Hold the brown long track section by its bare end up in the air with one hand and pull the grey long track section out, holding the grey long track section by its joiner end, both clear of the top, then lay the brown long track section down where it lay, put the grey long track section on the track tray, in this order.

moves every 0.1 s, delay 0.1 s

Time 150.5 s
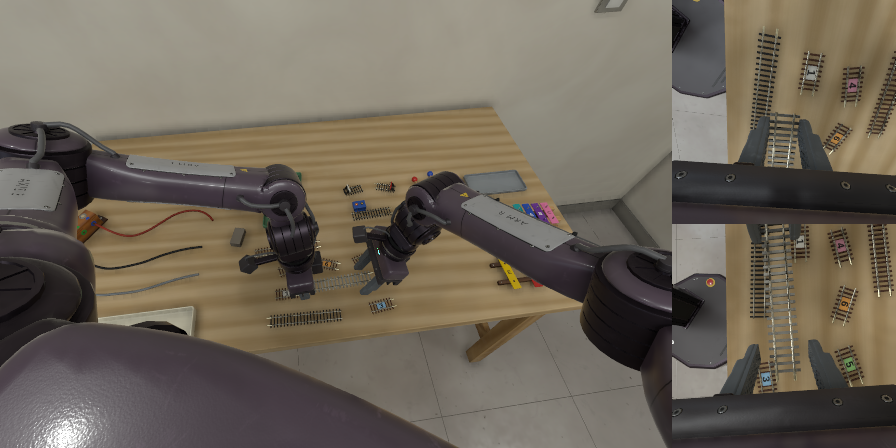C555 R507673335458590492481500598050e566575280 L476672330502600500482500598029e407573322

R520486502 L499499502500498500500
R530479503 L497499508500494500500
R535473505 L494499517500488501500
R534471504 L491499526500482501500
R529474503 L488499535500476500500
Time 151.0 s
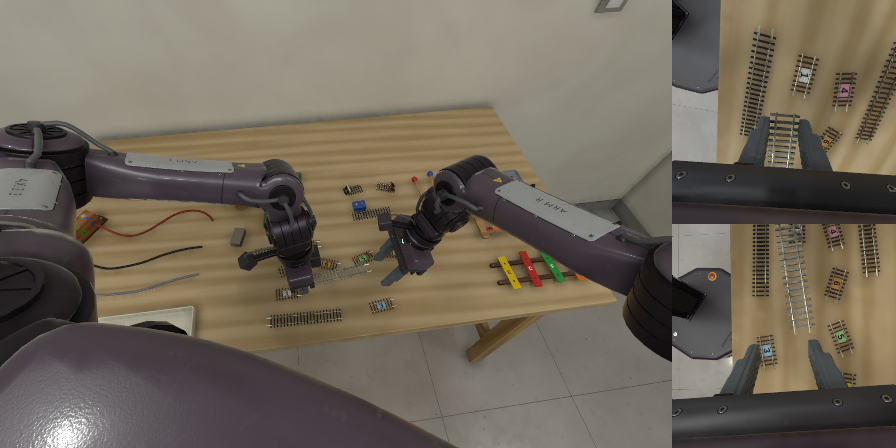C555 R521662338458590492482500598050e576567279 L474672336502600500469501595029e406573322

R521481502 L486499541500473500500
R511488501 L485499544500471501500
R504494499 L485499544500470501500
L485499544500470501500
L486499544500470501500
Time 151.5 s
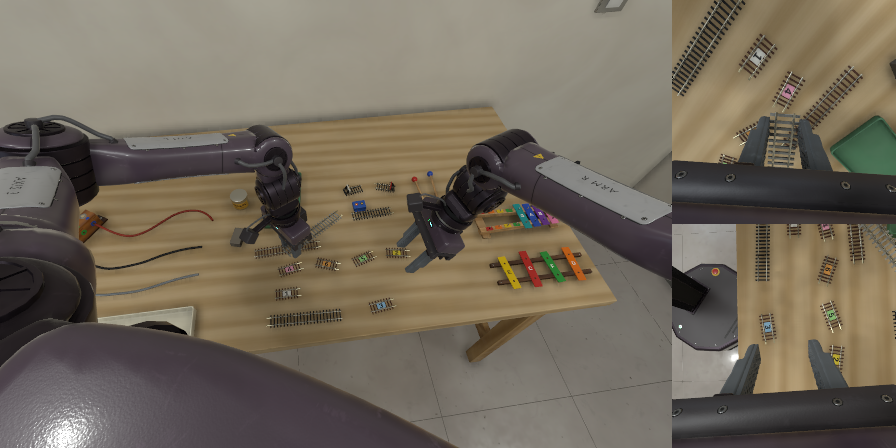C555 R529655340458590492481500598050e579563278 L466672357501600500428501569029e407573323

L486499544500470501500
L486501544500471501500e525501511
L486507541500473500500
L488514537501475500500
L491517528501481501500
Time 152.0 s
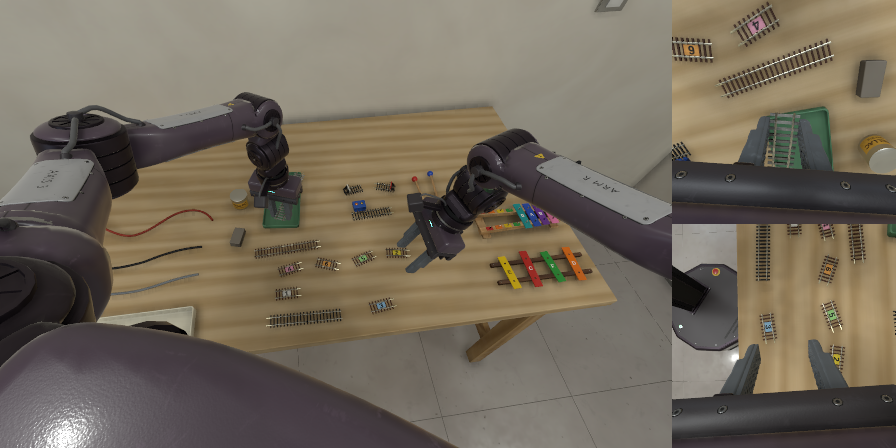C555 R529655339458590492481500598050e579563278 L458674382500600498402501519029e419574328

L494516517501488501500
L497510508501493500500
L499503501
L499499498
hold
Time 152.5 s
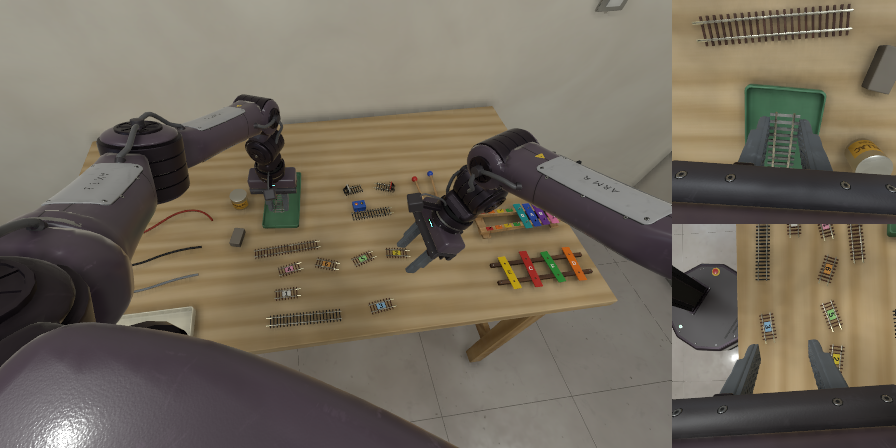C555 R529655339458590492481500598050e579563278 L455681392500600499400500497029e432578329

hold
R501500498
hold
R501500498 L501497496
L501497495
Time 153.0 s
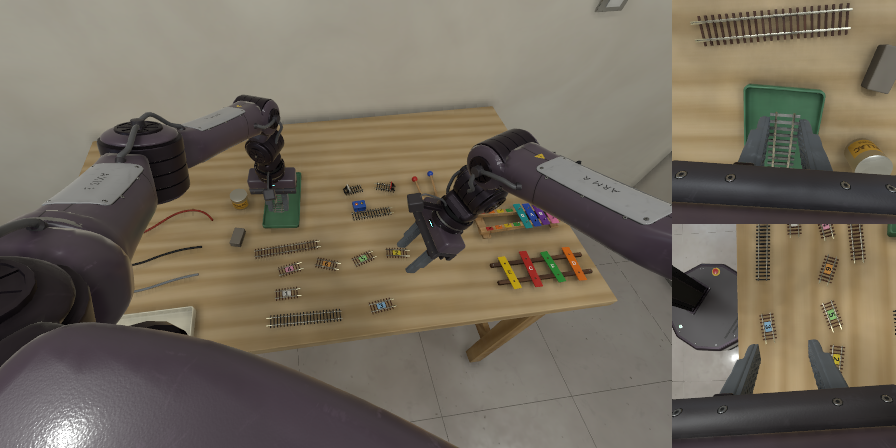C555 R529655339458590492481500598050e579563278 L455681392500600499400500498029e431578330

hold
hold
hold
L500504498
L500511497
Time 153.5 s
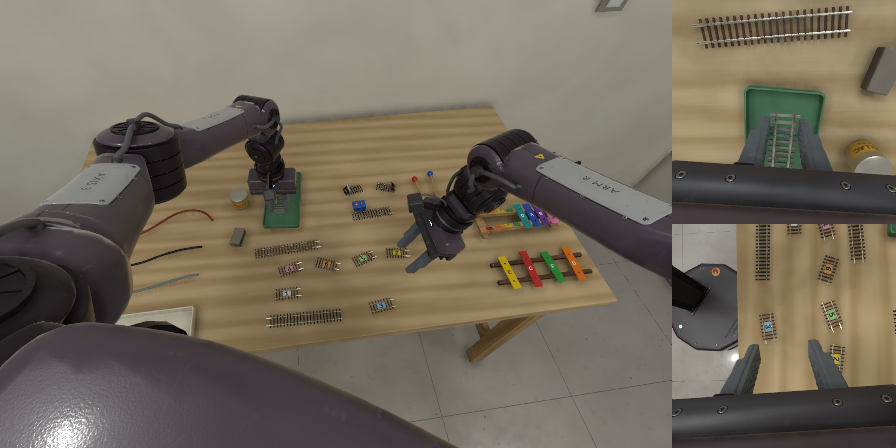C555 R529655339458590492481500598050e579563278 L455681391500600499400500497029e431578329

L501518497
L500521497
L500519495500500501500e544511496
L500511496
L501500499
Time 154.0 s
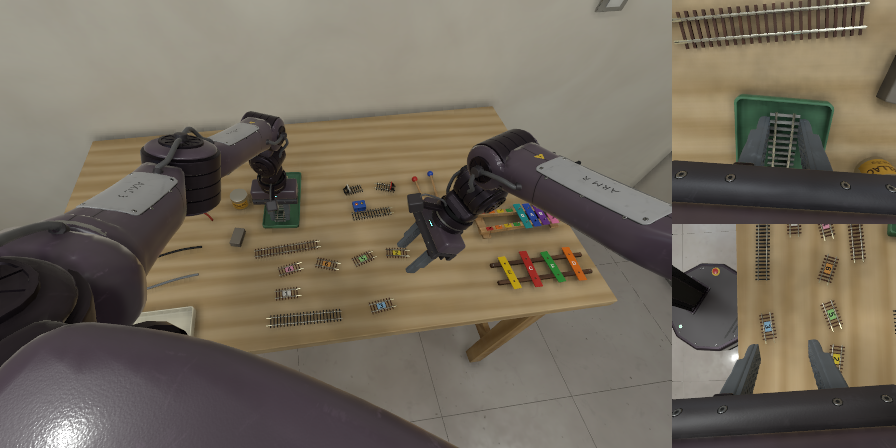C555 R529655339458590492481500598050e579563278 L455692391500600498400500498029e449584328

hold
hold
hold
L499498495500500500513
hold
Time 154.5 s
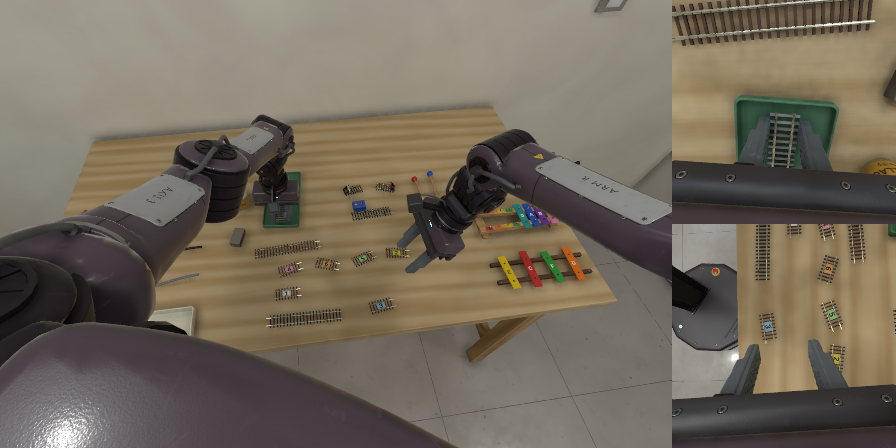C555 R529655340458590492481500598050e579563278 L455692392500600499400500498029e451585328

hold
hold
hold
hold
L499497494e495499501
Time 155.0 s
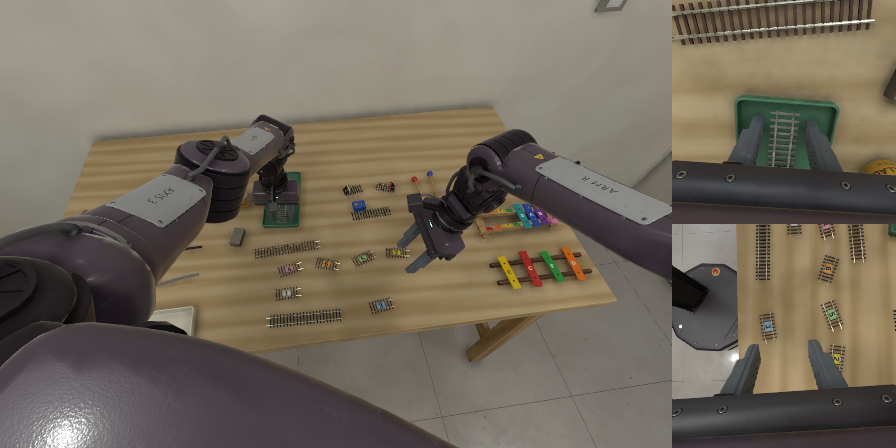C555 R529655340458590492481500598050e579563278 L455692392500600499400500498042e451585328

L499494492e483496505
L499486494e471490505
L499474495e463486506
L500466493e464483504
L501462488
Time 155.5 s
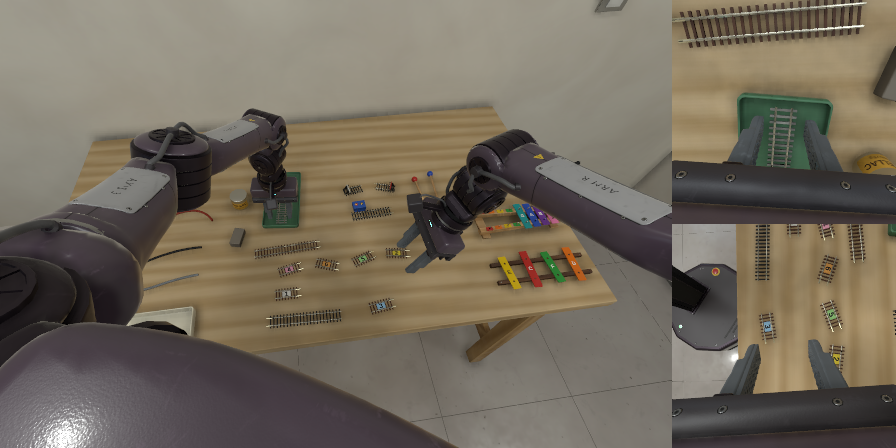C555 R529655339458590492481500598050e579563278 L454687391500600499400500497042e436580329

L501460483
L500464481e472482497
L501471481e480484498
L501480484e488491498
L500487488
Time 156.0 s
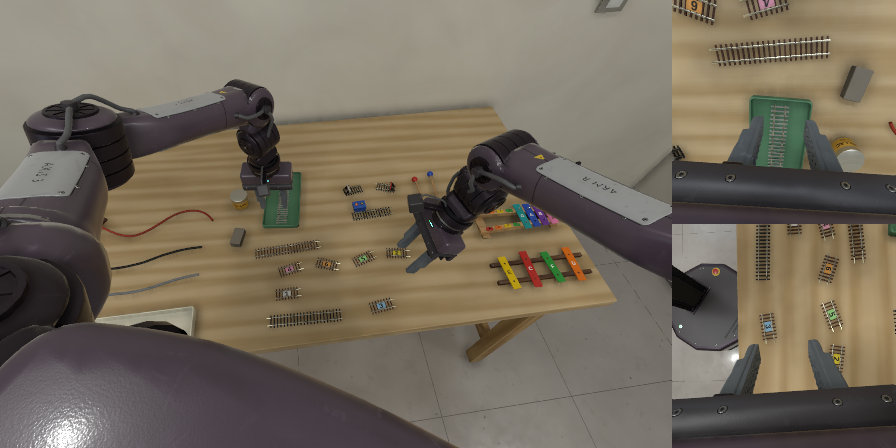C555 R529655340458590492481500598050e579563278 L454668384500600499400500497042e416570328

L500493493
hold
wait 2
L501499498
hold
L501500499
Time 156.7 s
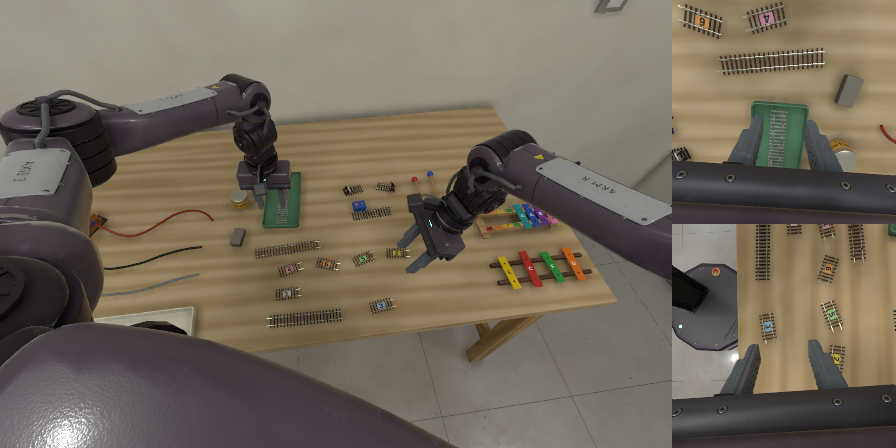C555 R529655339458590492481500598050e579563278 L454665381500600498400500498042e413568327

hold
hold
hold
hold
hold
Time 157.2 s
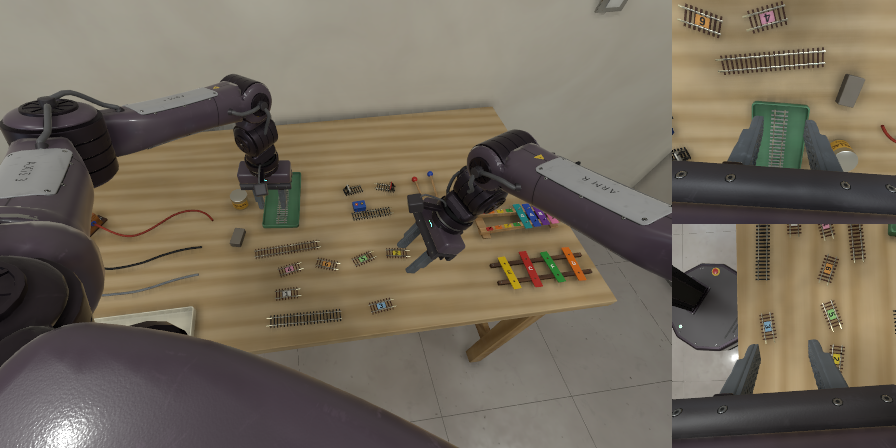C555 R529655339458590492481500598050e579563278 L454665381500600498400500498042e413569327

hold
hold
hold
hold
hold
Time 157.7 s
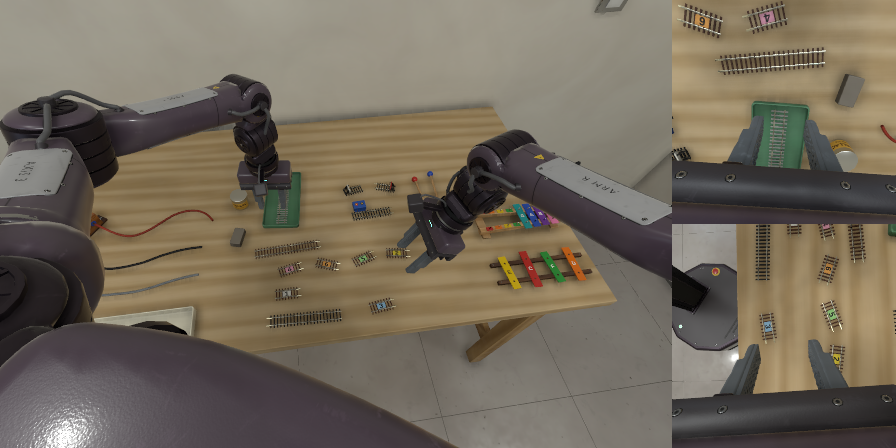C555 R529655339458590492481500598050e579563278 L454665381500600498400500498042e413569327

done
